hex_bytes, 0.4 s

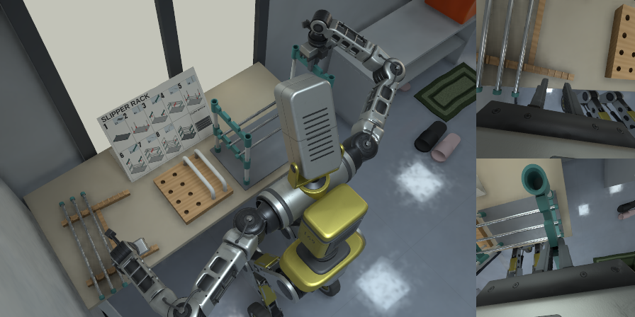R 273 1236 1176, 0 100 0, 79 0 61, 12. L -344 1463 545, -5 93 37, 85 -15 50, 30. Base. Camera 1573, 0 85 53, 100 0 0

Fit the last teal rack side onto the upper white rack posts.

7EF807841800800800FFF804801802800800800BAC800800800
